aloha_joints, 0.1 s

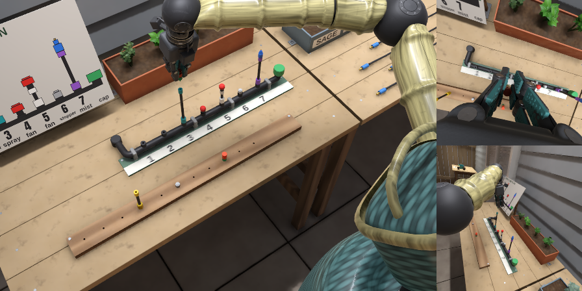R joints 106 21 87 90 92 86 -118, 809 71 264, 25 3 -97, 13 -99 1, 13. Torso joints 565. Camera -13 351 1159, 51 -25 -82, -44 -90 0
[1.857, 0.361, 1.524, 1.572, 1.610, 1.510, -2.057, 0.11, 0.565]

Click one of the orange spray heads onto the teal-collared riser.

[1.846, 0.362, 1.515, 1.582, 1.596, 1.493, -2.047, 0.00, 0.565]
